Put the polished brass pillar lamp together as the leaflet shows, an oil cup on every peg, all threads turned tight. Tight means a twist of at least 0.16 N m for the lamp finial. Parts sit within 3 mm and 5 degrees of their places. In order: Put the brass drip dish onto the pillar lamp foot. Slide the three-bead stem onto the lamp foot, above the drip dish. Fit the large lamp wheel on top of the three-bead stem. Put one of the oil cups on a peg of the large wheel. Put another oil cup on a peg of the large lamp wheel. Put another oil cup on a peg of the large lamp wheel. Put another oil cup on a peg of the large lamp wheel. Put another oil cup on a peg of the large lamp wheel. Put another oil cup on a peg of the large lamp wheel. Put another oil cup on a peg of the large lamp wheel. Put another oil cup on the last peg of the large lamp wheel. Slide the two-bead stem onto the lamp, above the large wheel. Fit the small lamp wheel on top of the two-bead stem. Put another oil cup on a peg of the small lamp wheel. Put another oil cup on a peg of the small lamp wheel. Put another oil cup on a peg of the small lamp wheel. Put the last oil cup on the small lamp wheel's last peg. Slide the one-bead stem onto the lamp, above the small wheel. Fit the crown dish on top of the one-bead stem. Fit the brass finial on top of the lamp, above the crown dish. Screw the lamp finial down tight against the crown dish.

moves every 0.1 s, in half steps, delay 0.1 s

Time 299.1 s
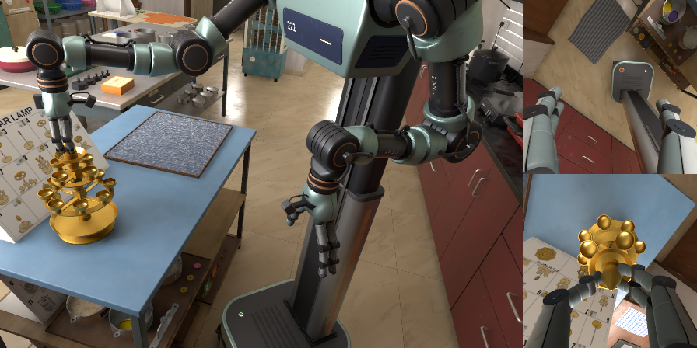C534 R388618445500600501510501401016t500483645i512518646m488514646e460563479 L537628384500600500457500590126t500575645i512426647m488426647e608576420

R508498499500610500500
R508498499500610500500
R508496497500608500500
R508498497500610500500
R508498495498612500500
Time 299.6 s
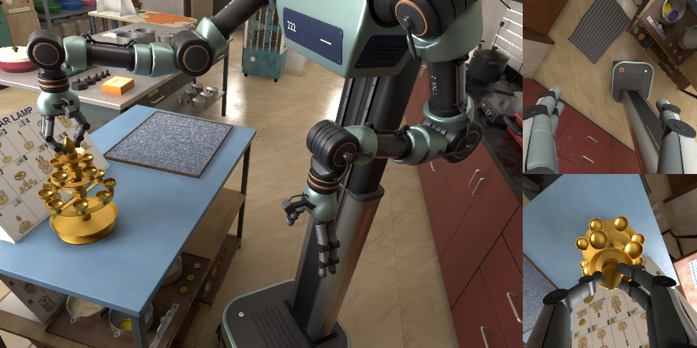C534 R389619445500600501419501441016t500483645i512518646m488514646e461563479 L537628385500600500457500590126t500575645i512426647m488426647e608576420

R506496496498610500500
R506498496500610500500
R504498494500612500500
R504496494500612500500
R502496494500610500500
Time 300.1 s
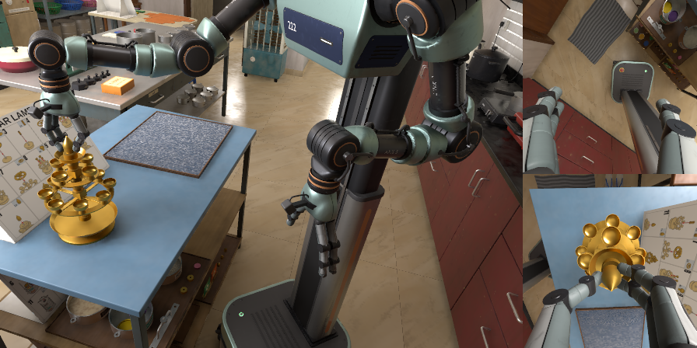C534 R390619445501600500409500541016t500483645i512518647m488514646e461563479 L537628385500600500457500590126t500575645i512426647m488426647e608576420

R502498494500608500500
R502496496498608502500
R500496496498612502500
R500498496500610500500
R498498496500612500500
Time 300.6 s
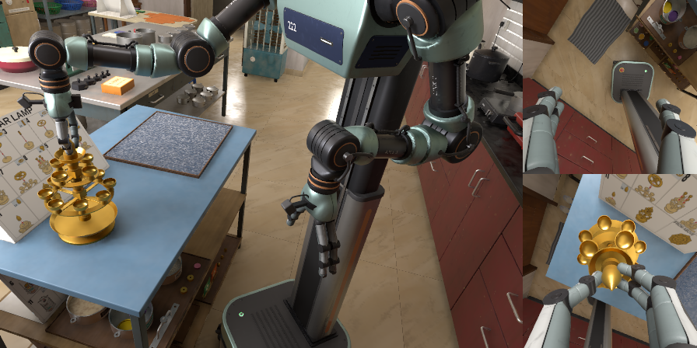C534 R390619444500600500490500600016t500483645i512518647m488515646e461563479 L537628384500600500457500590126t500575645i512426647m488426647e608576420

R498498498500610500500
R498496500500610500500
R498496500500608500500
R500498500500578502500
R502498502500532502500i500489496
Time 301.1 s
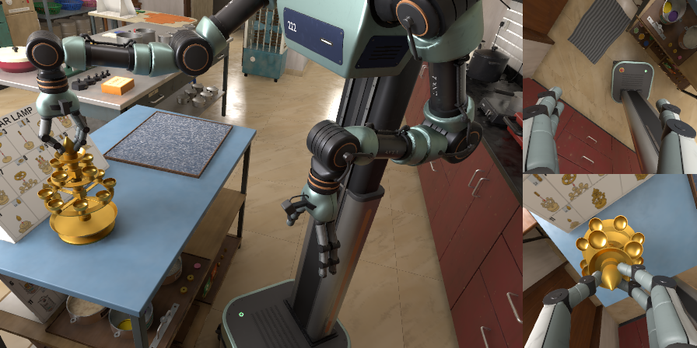C534 R389619444500600500575500566016t500484645i512518647m488515646e461563479 L537629384500600500457500590126t500575645i512426647m488426647e608576420

R502496502
hold
Rt500510496i500490497m500493498
Rt500505498i500495498m500497499
R502498500500498500500t500499500i500501500m500501500
R502498500500494500500t500498500i500502500m500502500
R502498502500490500500t500497500i500503500m500503500
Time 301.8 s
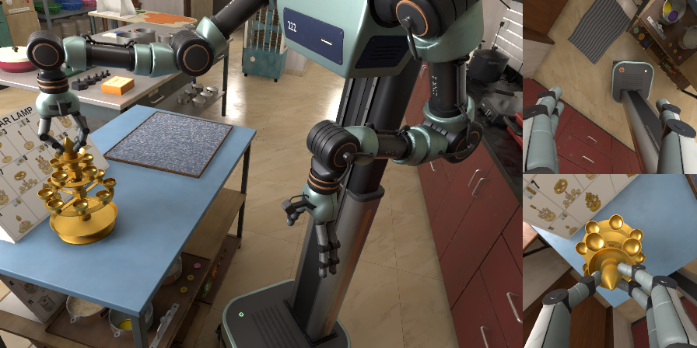C534 R389619444500600500576500565018t500482645i512520647m488516647e461563479 L537628384500600500457500590126t500575645i512426647m488426647e608576420

R502498502498460500500t500497500m500503500
R502498502500420500500
R504498502500398500500i500499500
R504498500500392500500i500499500
R504498502500388500500
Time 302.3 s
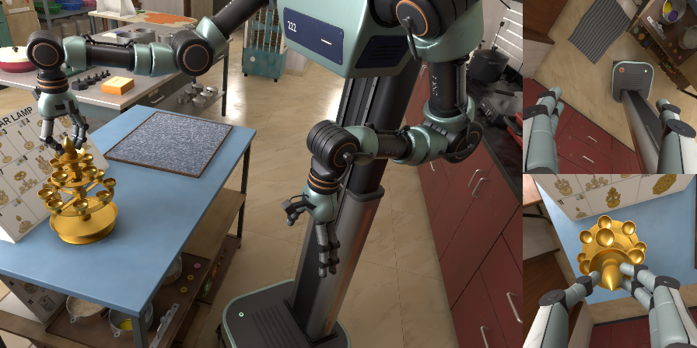C534 R389619444500600500524500597024t500479645i512521647m488519647e461563479 L537629384500600500457500590126t500575645i512426647m488426647e608576420

R504498502500388500500
R504498502500392500500
R504498502500390500500
R504498502500392500500
R502498502500392500500
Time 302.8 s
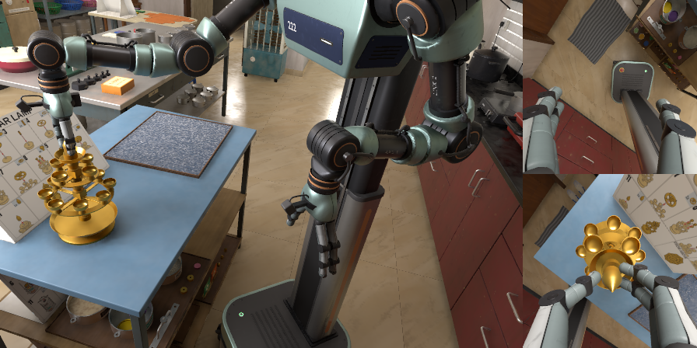C534 R390619444500600500427500568024t500479645i512521647m488519647e461563479 L537628384500600500457500590126t500575645i512426647m488426647e608576420

R502498502500392500500
R502498502500390500500
R502498504500388500500
R502498504500392500500
R500498502500390500500
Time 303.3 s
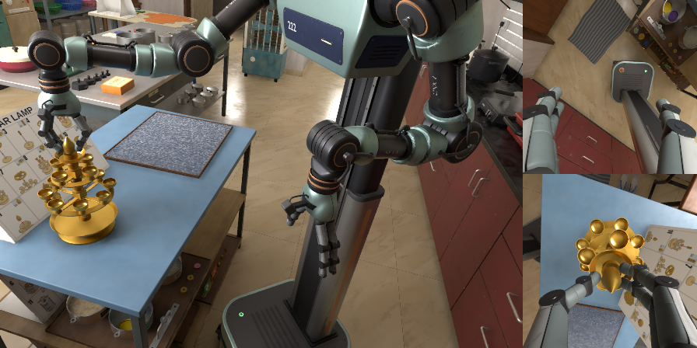C534 R389619444500600500404500471024t500479645i512521647m488519647e461564479 L537629384500600500457500590126t500575645i512426647m488426647e608576420

R500496502500392500500m500501500
R500496502500388500500
R500498502500390500500t500499500
R500498500500426500500m500501500
R502498500500470500500
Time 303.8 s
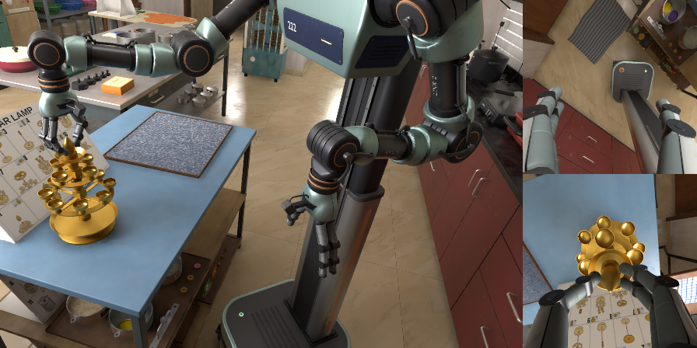C534 R389619445500600500472500404025t500478645i512521647m488520647e461563479 L537628384500600500457500590126t500575645i512426647m488426647e608576420

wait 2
R502498502500500500500
Rt500501500i500498500m500498500
Rt500505500i500495500m500495500
R502498500500504500500i500495500m500495500
Rt500505500i500495500m500495500
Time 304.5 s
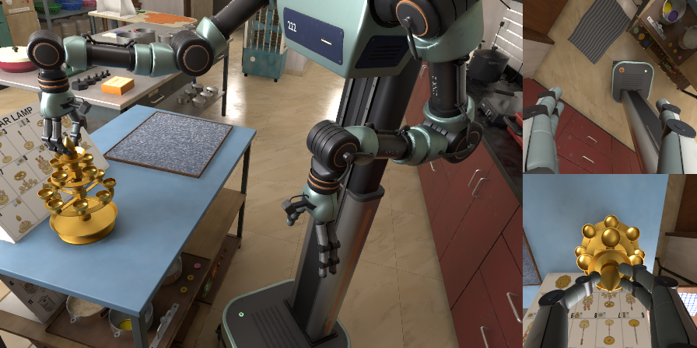C534 R389619445500600500479500402021t500480646i512518647m488518647e461563479 L537628384500600500457500590126t500575645i512426647m488426647e608576420

R502498500500504500500t500499500i500494500m500494500
R502498500500506500500t500507497i500495498m500495498
R504498502500510500500t500516493i500489495m500489495
R504498502500536500500t500525488i500484492m500483492
R504498502500570502500t500525488i500483492m500482492
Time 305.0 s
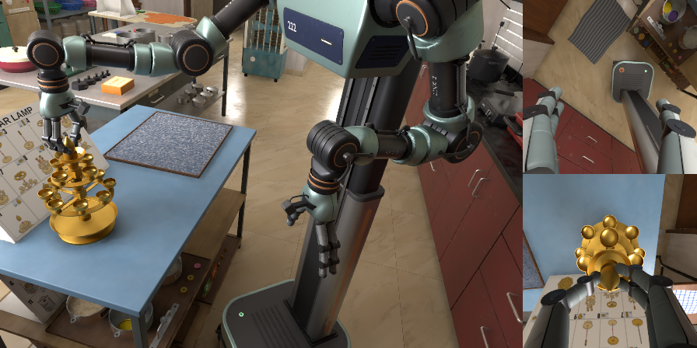C534 R389619445500600500469500405016t500482645i512515646m488515646e461563479 L537629384500600500457500590126t500575645i512426647m488426647e608576420

R504496500500590502500
R504496500500594500500
R504496500500594500500t500523489
R504496500500596500500
R506496500500594500500
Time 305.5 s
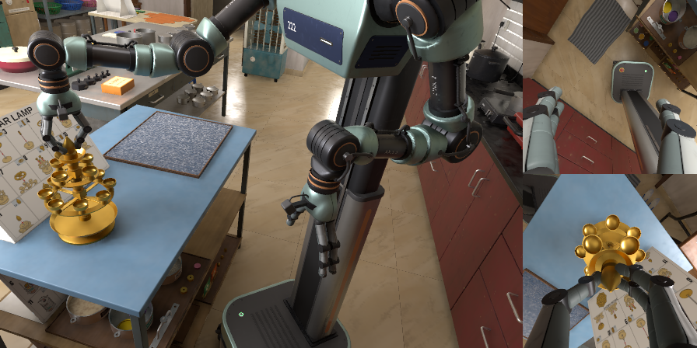C534 R389619445500600501408500460015t500483645i512515646m488515646e461563479 L537628384500600500457500590126t500575645i512426647m488426647e608576420

R506496500500596500500
R504496498500596500500
R504496498500596500500
R504496498500588500500
R504496498500576500500
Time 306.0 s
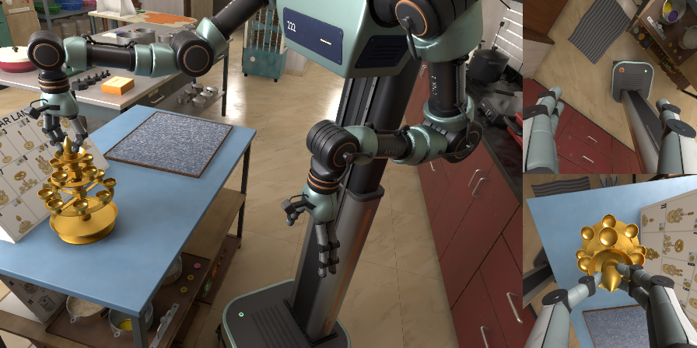C534 R389619444501600500412500547015t500483645i512515646m488515646e461563479 L537628384500600500457500590126t500575645i512426647m488426647e608576420

R504496498500564500500
R504496500500554502500
R504496500500538502500
R504496500500500500500
hold
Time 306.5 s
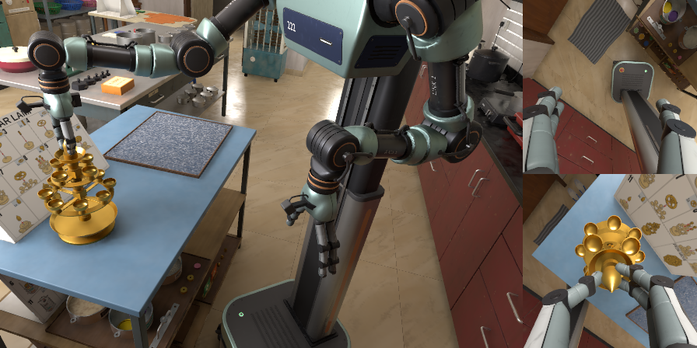C534 R389619444500600500442500581015t500483645i512515646m488516646e461563479 L537628384500600500457500590126t500575645i512426647m488426647e608576420

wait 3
Rt500521490
Rt500510496i500491497m500491497
Rt500499500i500500501m500500501
Rt500498500i500502500m500502500
R504498502t500498500i500502500m500502500
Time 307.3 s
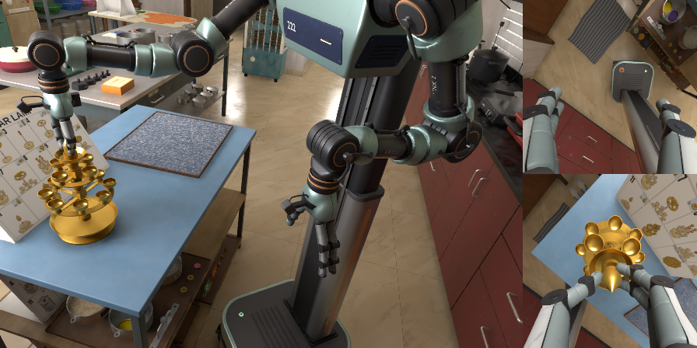C534 R389619444500600500438500579019t500481645i512517647m488518647e461563479 L537628384500600500457500590126t500575645i512426647m488426647e608576420

Rt500497500i500503499m500503499
Rt500492500i500509499m500509499
Rt500483500i500519499m500520499
Rt500478501i500526500m500523500
Ri500517500m500516500
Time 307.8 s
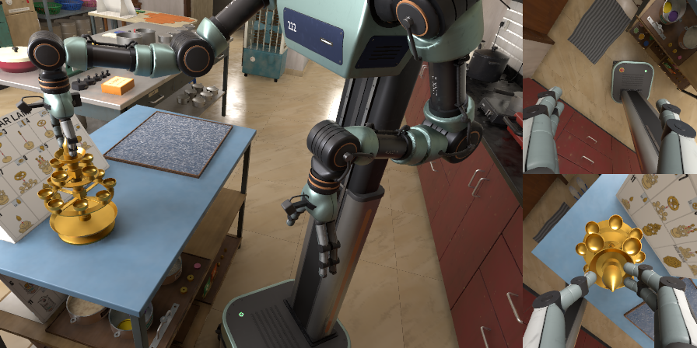C534 R390619444500600500438500578053t500465645i512535646m488535646e461563479 L537628384500600500457500590126t500575645i512426647m488426647e608576420

Rt500491500i500508500
Ri500501500
hold
R502478502
R502450502
R507444514
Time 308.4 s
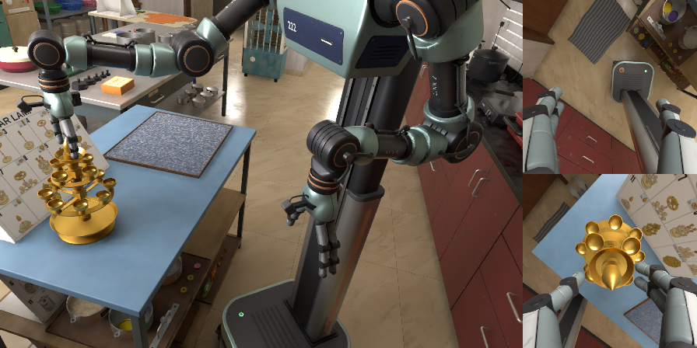C534 R390616444500600500438500578070t500456645i512543646m488543646e461563479 L537629384500600500457500590126t500575645i512426647m488426647e608576420

R516456531502502502500
R512480559506506504500
R496500588508510505500
R477510606510512505500
R459512605513514507500
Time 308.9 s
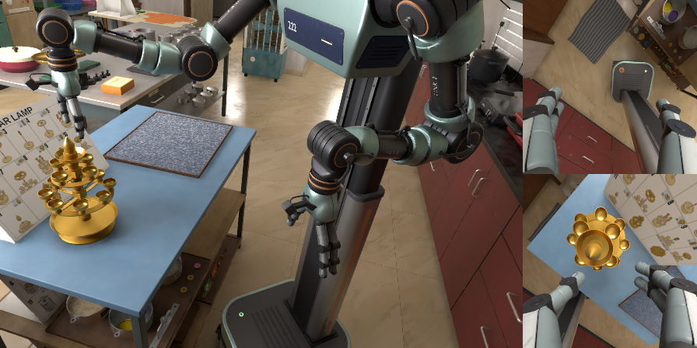C534 R390609460497600505443494582070t500456645i512543646m488543646e462569490 L537629384500600500457500590126t500575645i512426647m488426647e608576420

R447512602515514507500
R442510596514512505500
R448510586512512505500
R458506565508510503500
R475502542506506504500
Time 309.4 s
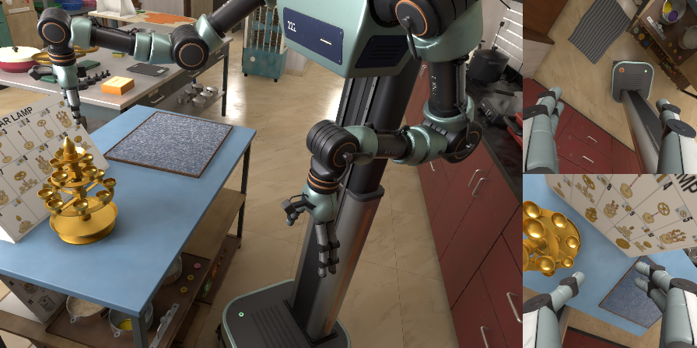C534 R374613487494598518454481587070t500456645i512543646m488543646e454562499 L537628384500600500457500590126t500575645i512426647m488426647e608576420

R493498516
hold
hold
R502498498
hold
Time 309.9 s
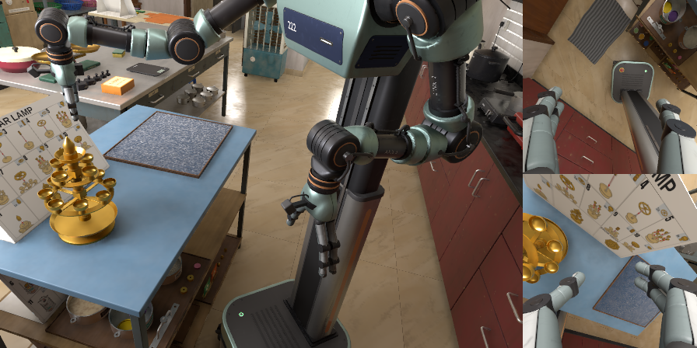C534 R373613490493598519455479587070t500456645i512543646m488543646e453562500 L537628384500600500457500590126t500575645i512426647m488426647e608576420

R502498500
hold
hold
hold
hold
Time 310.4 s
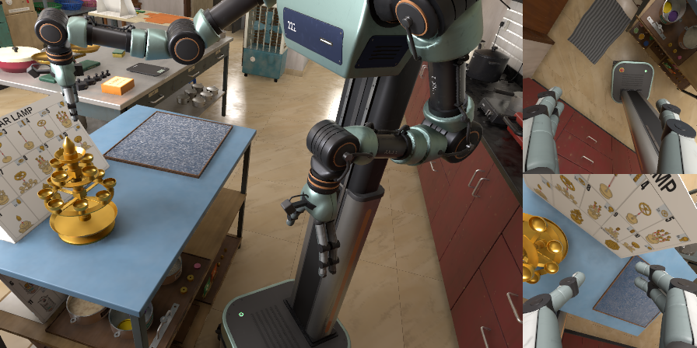C534 R373613490493598519455479587070t500456645i512543646m488543646e453562500 L537628385500600500457500590126t500575645i512426647m488426647e608576420

hold
hold
hold
hold
hold
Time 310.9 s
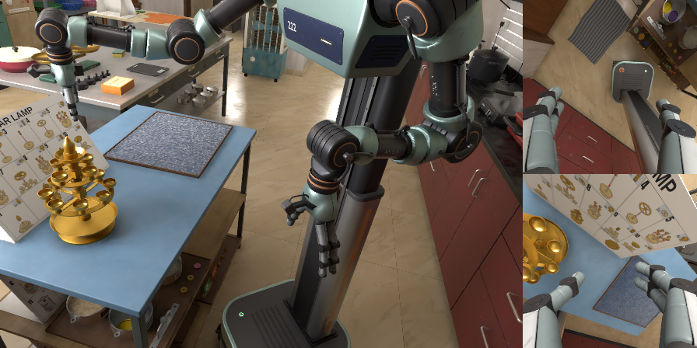C534 R373613490493598519455479587070t500456645i512543646m488543646e453562500 L537628384500600500457500590126t500575645i512426647m488426647e608576420

done
